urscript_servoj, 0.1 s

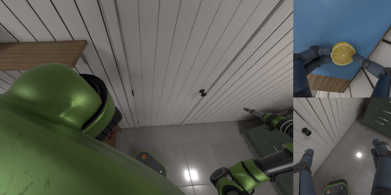R joints 21 23 122 49 -104 94, 626 -320 1332, 66 -11 -74, -17 -99 0, 126, tips 0 -75 146, 12 74 147, -12 74 147. L joints 95 32 40 41 -41 119, 84 843 915, 5 8 -100, 53 84 10, 40, tips 0 29 129, 12 -28 131, -12 -28 131. Torso joints 827. Base. Camera 90 45 1822, 46 35 -82, 60 -80 0
servoj([0.3582, 0.4072, 2.1230, 0.8493, -1.8180, 1.6391]) # right
rq_move(0) # right
set_thumb([0.000, -0.075, 0.146]) # right
set_index([0.012, 0.074, 0.147]) # right
set_middle([-0.012, 0.074, 0.147]) # right
servoj([1.6562, 0.5602, 0.7001, 0.7194, -0.7132, 2.0687]) # left
rq_move(175) # left
set_thumb([0.000, 0.029, 0.129]) # left
set_index([0.012, -0.028, 0.131]) # left
set_middle([-0.012, -0.028, 0.131]) # left
set_torso([0.827])
set_base([0.000, 0.000, 0.0000])

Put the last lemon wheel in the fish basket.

servoj([0.3598, 0.4079, 2.1220, 0.8507, -1.8183, 1.6387]) # right
servoj([1.6542, 0.4454, 0.9892, 0.6517, -0.8230, 2.1478]) # left
rq_move(205) # left
set_thumb([0.000, 0.022, 0.126]) # left
set_index([0.012, -0.022, 0.129]) # left
set_middle([-0.012, -0.023, 0.129]) # left
set_base([0.000, 0.000, -0.0001])
